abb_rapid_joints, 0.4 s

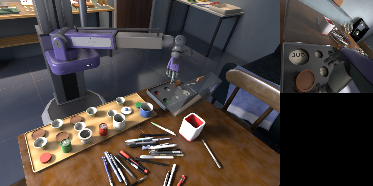R joints -49 98 265 -37 -98 88, 627 489 77, 0 0 -100, 71 -71 0, 60, tips 15 10 122, 24 85 123, 6 85 123, -9 31 78, -18 32 69. Torso joints 429. Base. Camera 1216 -217 682, -61 47 -64, 54 84 10
MoveAbsJ [-48.7,97.7,264.6,-37.5,-98.1,88.3], vmax, fine, tool0;
g_MoveTo 60.0;
Set_thumb [15.1,10.2,122.3];
Set_index [24.1,85.4,123.2];
Set_middle [6.4,85.0,123.4];
Set_ring [-8.9,31.2,78.3];
Set_little [-17.6,32.1,69.2];
Set_torso [428.6];
Set_base [0.0,0.0,0.0];

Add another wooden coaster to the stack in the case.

MoveAbsJ [-42.3,98.8,188.6,-37.1,-96.5,83.8], vmax, fine, tool0;
g_MoveTo 60.2;
Set_thumb [15.1,10.1,122.3];
Set_index [24.0,85.4,123.2];
Set_middle [6.3,84.4,123.4];
Set_ring [-8.8,31.2,78.2];
Set_little [-17.6,32.1,71.2];
Set_base [-0.1,0.1,0.0];
